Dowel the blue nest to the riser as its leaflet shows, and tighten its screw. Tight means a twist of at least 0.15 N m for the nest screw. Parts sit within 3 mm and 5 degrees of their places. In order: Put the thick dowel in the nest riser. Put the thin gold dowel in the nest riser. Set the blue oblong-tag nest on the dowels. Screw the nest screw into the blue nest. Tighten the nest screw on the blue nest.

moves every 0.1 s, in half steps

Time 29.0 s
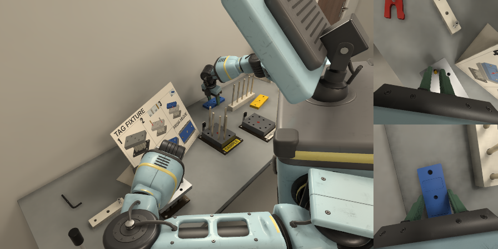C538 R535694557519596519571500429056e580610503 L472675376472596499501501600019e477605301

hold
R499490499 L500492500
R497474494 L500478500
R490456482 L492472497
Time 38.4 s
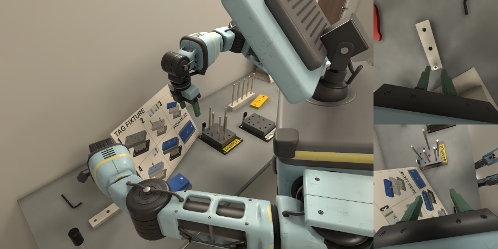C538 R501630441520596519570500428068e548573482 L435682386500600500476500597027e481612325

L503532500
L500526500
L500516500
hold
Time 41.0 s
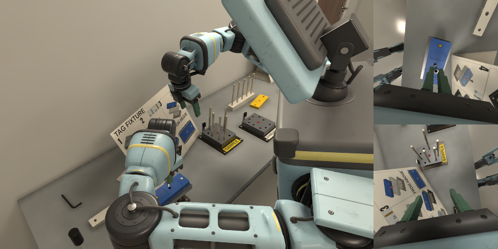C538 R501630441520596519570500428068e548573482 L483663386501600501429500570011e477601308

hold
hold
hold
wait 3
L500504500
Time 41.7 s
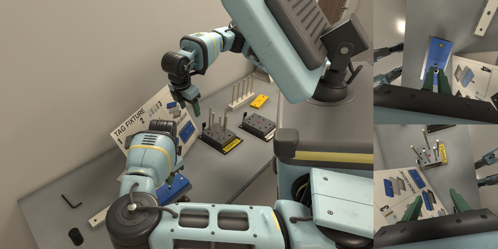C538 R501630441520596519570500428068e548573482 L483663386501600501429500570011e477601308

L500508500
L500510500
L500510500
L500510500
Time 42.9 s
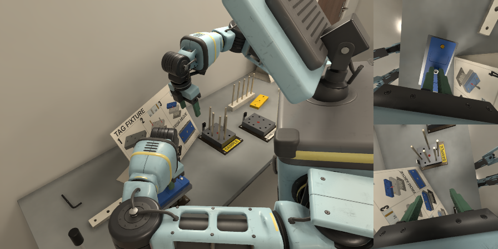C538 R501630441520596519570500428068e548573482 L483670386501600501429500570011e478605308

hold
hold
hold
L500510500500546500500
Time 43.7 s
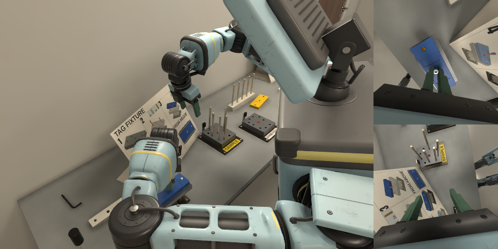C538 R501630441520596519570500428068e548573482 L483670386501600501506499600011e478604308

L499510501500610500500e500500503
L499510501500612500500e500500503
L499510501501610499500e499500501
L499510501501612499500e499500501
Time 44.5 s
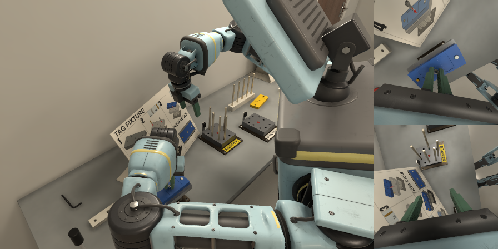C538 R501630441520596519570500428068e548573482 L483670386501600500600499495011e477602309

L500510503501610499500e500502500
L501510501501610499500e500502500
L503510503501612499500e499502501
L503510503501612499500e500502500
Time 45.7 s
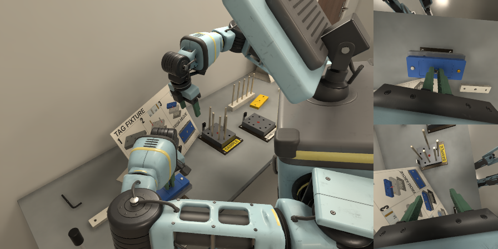C538 R501630441520596519570500428068e548573482 L483671386501600501418501443011e477600309

L503510500501604499500e500504500
L501510499501564499500
L501510499499524499510
hold
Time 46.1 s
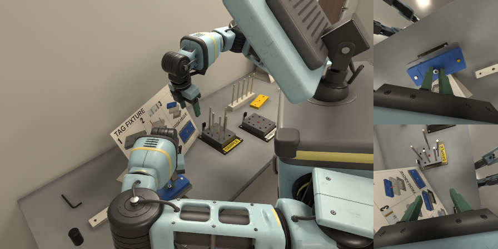C538 R501630441520596519570500428068e548573482 L483671386501600500401501489021e477600309

hold
hold
hold
hold
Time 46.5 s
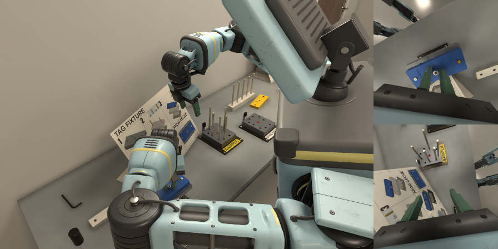C538 R501630441520596519570500428068e548573482 L483672386501600500401501489021e477601310

hold
L500502500500456500500
L500500500500412500500
L500500500500396500500e500500500
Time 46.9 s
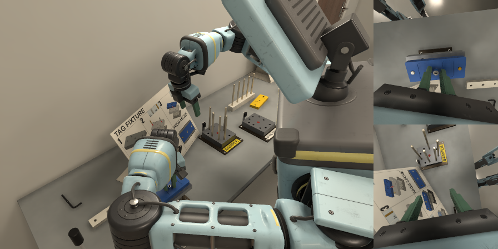C538 R501630441520596519570500428068e548573482 L483672386501600501414502449021e477601309

L500502500500396500500
L500502500499396501500
L500500500499394501500e500500503
L501500501500394500500
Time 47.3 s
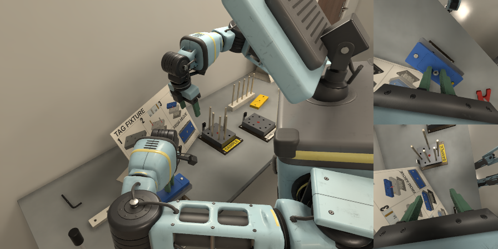C538 R501630441520596519570500428068e548573482 L483672386501600501476501403021e477601309

L500500500500394500500
L500502500497394500500e501502501
L500500500499396499500
L500500500500394500500
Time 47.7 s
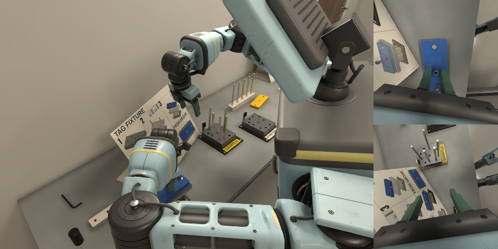C538 R501630441520596519570500428068e548573482 L483671386501600501554500416021e478602309

L500502500499394501500e500500500
L500500500499394501500
L500498500499394501500
L501500499500394500500e499502499
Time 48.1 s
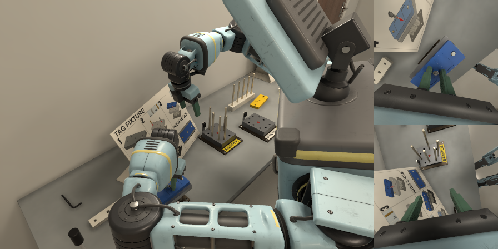C538 R501630441520596519570500428068e548573482 L483671386501600500598499481021e478603309

L500500500500396500500
L500502500500394500500
L500500500499394501500e500502500
L500500500499394501500
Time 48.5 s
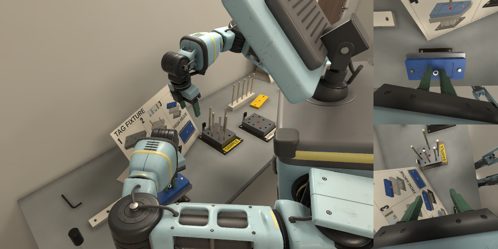C538 R501630441520596519570500428068e548573482 L483671386500600500582500557021e477603309

L500500500500396500500
L500502500501394501500e501504499
L500500500500394503500
L500498500500394500500
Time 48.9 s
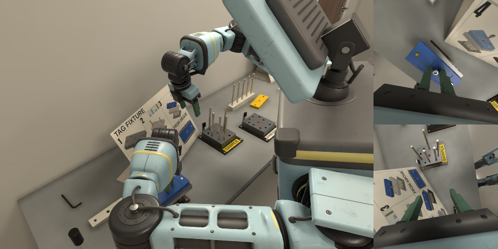C538 R501630441520596519570500428068e548573482 L483671386500600500517500599021e478604309

L500502500500394500500e499504499
L500500500499394501500
L500500500500402500500
L500500500501440501500
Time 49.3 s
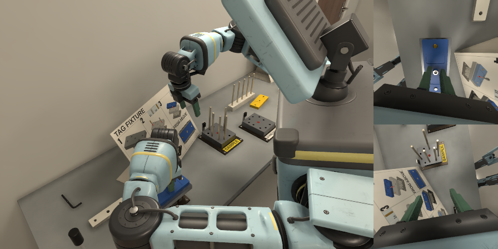C538 R501630441520596519570500428068e548573482 L483671386501600500445500584021e478606309

L500500500501480501500
hold
L500500500500500500479
hold
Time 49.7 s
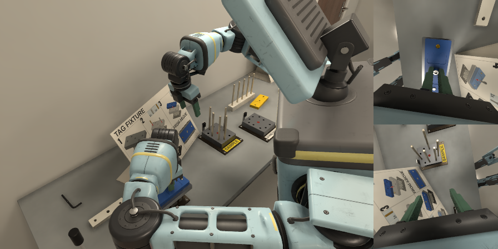C538 R501630441520596519570500428068e548573482 L483671386500600500442500582012e478606309

hold
hold
L500502500500508500500
L500502500500544500500e500492503
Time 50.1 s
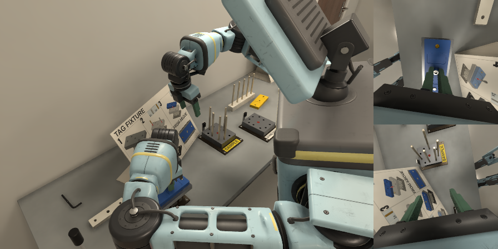C538 R501630441520596519570500428068e548573482 L483671386500600500448500585012e478606309

L500502500499584499500
L500502500499602499500
L500502500499606499500
L500502500499606499500e499492501
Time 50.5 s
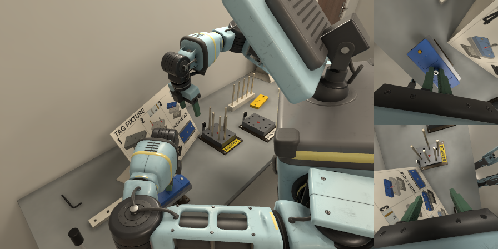C538 R501630441520596519570500428068e548573482 L483671386500600500522500598012e478605309

L500502500500606500500
L500502500501606499500
L500502500500606497500e501494501
L500502500499606499500
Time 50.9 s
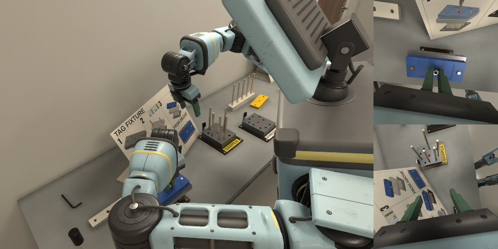C538 R501630441520596519570500428068e548573482 L483671386500600500586499552012e478603309

L500502500500606500500
L500502500500604500500
L500502500499606499500e499492504
L500502500499606499500
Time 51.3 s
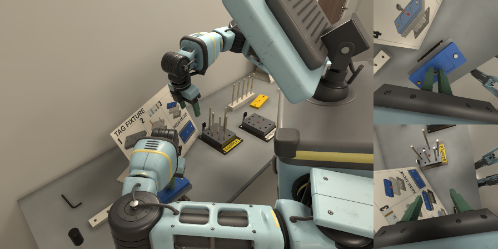C538 R501630441520596519570500428068e548573482 L483672386500600500597500474012e478602309

L500502500500604500500
L500502500500606500500
L501502501499606499500e500494503
L501502501499604499500
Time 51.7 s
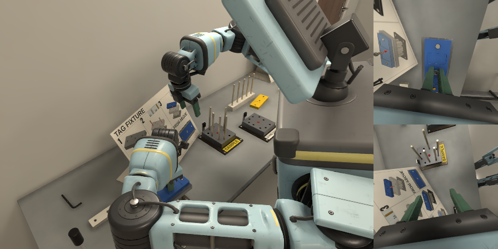C538 R501630441520596519570500428068e548573482 L483672386500600500549500413012e477602310

L500502500500606497500
L500500500501606499500e501496499
L500500500501606499500
L500502500500606500500
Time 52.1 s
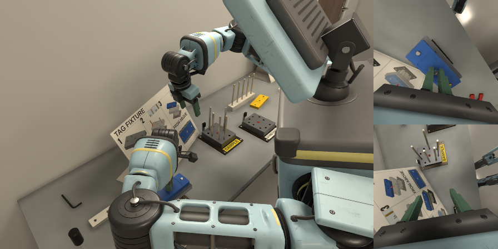C538 R501630441520596519570500428068e548573482 L483672386500600500471500404012e478601310

L500502500500604500500
L500500500499604499500e499494501
L500502500499606499500
L500502500499606499500
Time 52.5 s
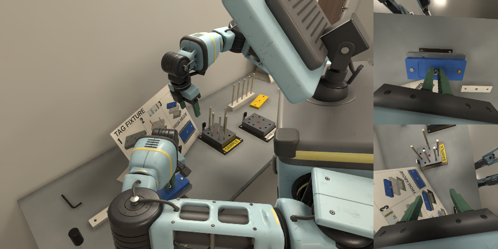C538 R501630441520596519570500428068e548573482 L483672386500600500411500454012e477601310

L500502500501600499500e500496500
L500500500501562499500
L500500500500520500510
L500500500500502500509
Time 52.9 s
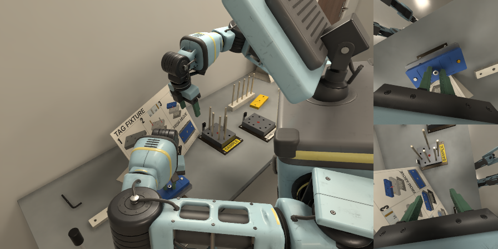C538 R501630441520596519570500428068e548573482 L483672386500600500400500490022e477600310

L500500500500500500500
hold
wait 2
L500500500500454500500
L500500500500410500500
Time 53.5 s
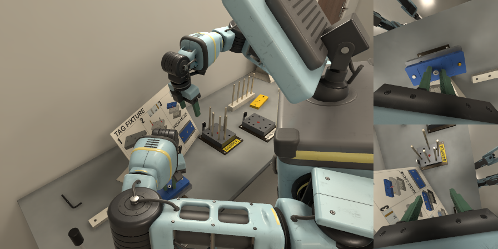C538 R501630441520596519570500428068e548573482 L483672386500600500406500467021e477600310

L500500500500394500500e500502500
L500500500500394503500
L500500500500394503500
L500500500500392500500e500502500
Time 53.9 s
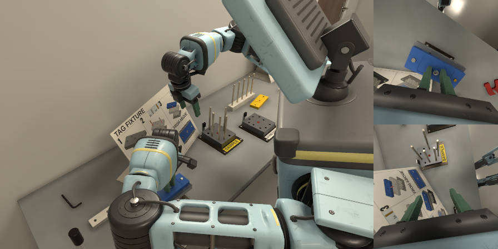C538 R501630441520596519570500428068e548573482 L483672386500600500459500409021e477601310

L500500500500394500500
L500500500501394501500
L500500500501394501500e500502500
L500500500500394500500
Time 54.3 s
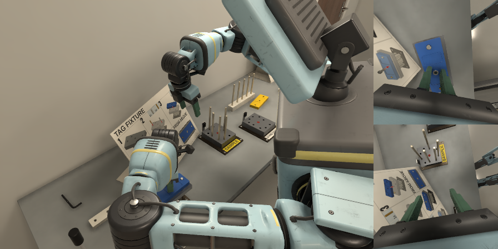C538 R501630441520596519570500428068e548573482 L483672386500600500528500404021e477602309

L501500501500392500500
L500502500500392500500e500502500
L499500499500394500500
L500498500499394501500
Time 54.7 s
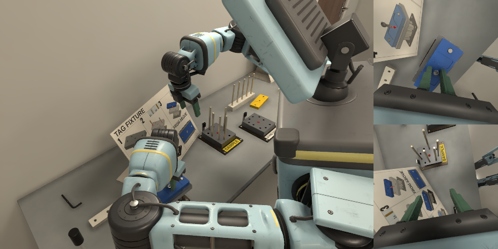C538 R501630441520596519570500428068e548573482 L483672386500600500593500464021e477602309

L500500500499394501500e500502503
L500500500501394501500
L500500500501394501500
L500500500500392500500e500502500
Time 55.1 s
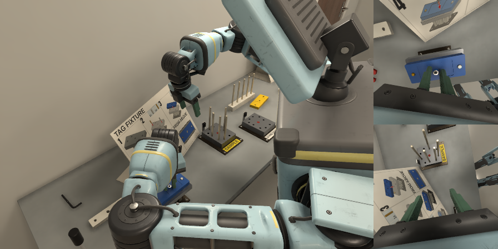C538 R501630441520596519570500428068e548573482 L483672386500600500591500542021e478604309

L500500500500394500500
L500500500500394500500
L500500500501394501500e500502500
L500500500500392503500
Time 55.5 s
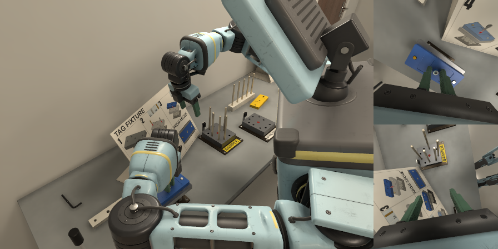C538 R501630441520596519570500428068e548573482 L483671386500600500532500595021e478604309

L500500500500392500500
L501502501500394500500e500506500
L500500500501394501500
L500498500501400501500
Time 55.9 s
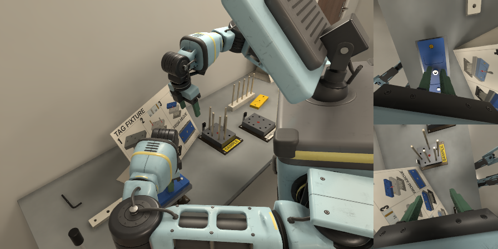C538 R501630441520596519570500428068e548573482 L483672386500600500453500589021e478605309

L500500500500436500500
L500500500
hold
L500500500500500500479
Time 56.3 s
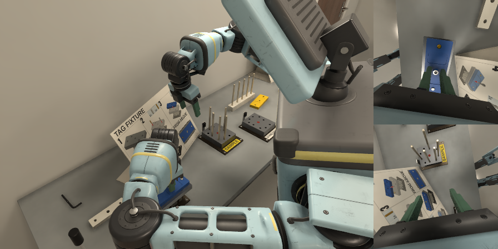C538 R501630441520596519570500428068e548573482 L483671386500600500438500579021e478606309

hold
hold
hold
L500500500500508500500
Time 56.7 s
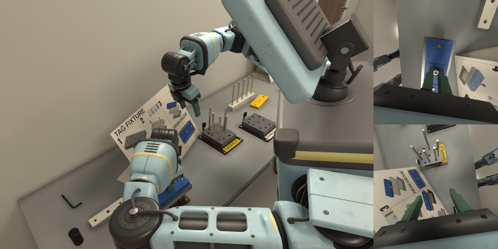C538 R501630441520596519570500428068e548573482 L483671386500600500439500579012e478606309

L500500500500546500500e500490503
L500500500500586500500
L500500500500602500500
L500500500499606499500
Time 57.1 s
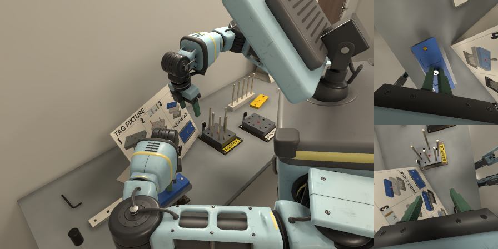C538 R501630441520596519570500428068e548573482 L483671386500600500497500600012e478605309

L500500500499606499500e500492503
L500500500499606499500
L500500500499606499500
L500500500499608499500e499492501
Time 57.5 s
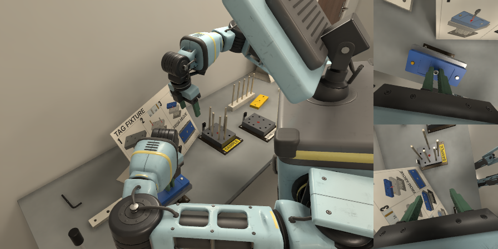C538 R501630441520596519570500428068e548573482 L483672386500600500571500571012e478604309

L500500500500608500500
L500500500501606499500
L500500500500606497500e501494501
L500500500499608499500
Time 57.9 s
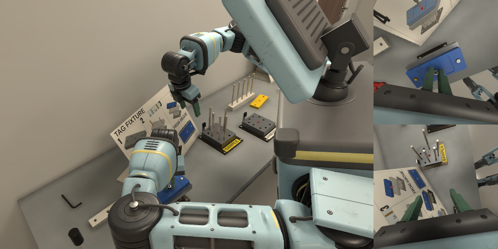C538 R501630441520596519570500428068e548573482 L483672386501600500600499497012e477603309

L500500500500608500500
L500500500500606500500
L500500500500606500500e499492501
L500500500499608499500
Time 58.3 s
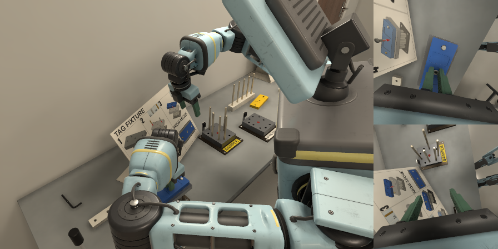C538 R501630441520596519570500428068e548573482 L483672386500600500574500433012e478602309

L500500500499608499500
L500500500500606500500e500496500
L500500500501608499500
L500500500500608497500
